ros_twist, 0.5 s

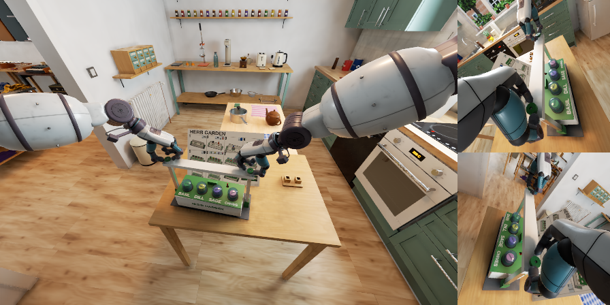R 585 -22 256, 0 0 -100, 43 90 0, 16, tips 24 33 133, 25 83 135, 9 55 92. L 610 333 255, 0 0 -100, -31 95 0, 16, tips 25 -33 133, 26 -84 135, 9 -54 93. Base. Camera 160 12 714, 75 9 -65, 12 -99 0

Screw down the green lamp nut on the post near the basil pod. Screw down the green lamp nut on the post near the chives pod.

right_twist: {linear: {x: -0.001, y: 0.002, z: 0.000}, angular: {x: 0.00, y: 0.01, z: 0.71}}
right_gripper: {position: 0.016}
right_thumb: {thumb_x: 0.000, thumb_y: 0.000, thumb_z: 0.000}
right_index: {index_x: 0.000, index_y: 0.000, index_z: 0.000}
right_middle: {middle_x: 0.000, middle_y: 0.000, middle_z: 0.000}
left_twist: {linear: {x: -0.001, y: 0.003, z: -0.001}, angular: {x: 0.00, y: 0.00, z: 0.72}}
left_gripper: {position: 0.016}
left_thumb: {thumb_x: 0.000, thumb_y: 0.000, thumb_z: 0.000}
left_index: {index_x: 0.000, index_y: 0.000, index_z: 0.000}
left_middle: {middle_x: 0.000, middle_y: 0.000, middle_z: 0.000}
cmd_vel: {linear: {x: 0.000, y: 0.000}, angular: {z: 0.000}}
